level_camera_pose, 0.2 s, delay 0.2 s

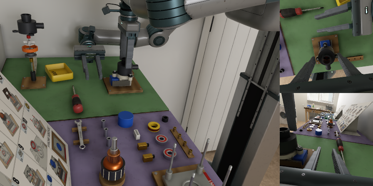R -141 426 884, 29 34 -90, -95 0 -30, 40. L -22 370 931, 1 100 0, -30 0 95, 80. Base. Camera 484, 5 48 88, 100 -10 0
R465607471529534410405500470040 L495592483501600500470500595080 B500500500

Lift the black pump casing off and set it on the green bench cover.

R465606471 L494597483500600500470500595080
